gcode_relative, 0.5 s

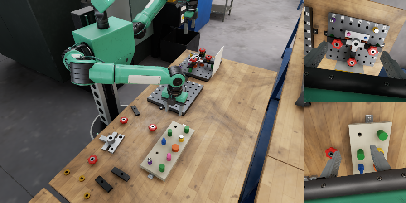R 686 -123 138, -1 0 -100, 97 26 -1, 61. L 387 453 286, 0 -1 -100, -18 98 -1, 110. Base. Camera 1070 -684 824, -50 54 -67, 75 66 -4

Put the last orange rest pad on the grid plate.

T1 G91 G1 X70.9 Y-84.0 Z-28.5
